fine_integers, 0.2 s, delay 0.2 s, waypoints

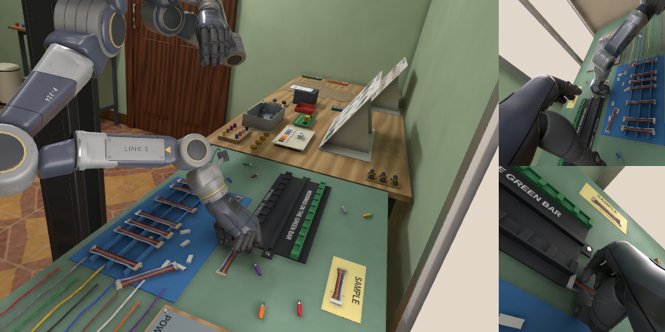R 412 -292 -4, 2 -1 -100, 96 -27 2, 3, tips 14 34 106, 18 59 108, 7 45 63, -10 42 56, -22 41 51. L 251 37 319, 9 -24 -97, -33 91 -26, 96, tips 15 12 123, 21 -106 124, 4 -106 125, -13 -107 122, -28 -104 102. Base. Camera 437 -889 490, -4 90 -44, 99 10 12
41182,-29217,-434,24824,18916,110,321,1365,3418,10638,1816,5932,10775,663,4547,6308,-1042,4200,5644,-2180,4149,5105,25074,3662,31920,-5355,30235,-3944,9600,1510,1201,12308,2107,-10567,12423,401,-10620,12530,-1250,-10689,12155,-2811,-10438,10221,0,0,0

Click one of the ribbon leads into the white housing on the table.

41386,-27786,-699,24773,19079,101,0,2047,5438,9393,2228,4103,9524,667,4467,6372,-1064,4221,5626,-2135,4151,5092,25214,3806,31883,-5348,30211,-3943,9600,1510,1201,12308,2107,-10567,12423,401,-10620,12530,-1250,-10689,12155,-2810,-10438,10221,-8,0,3
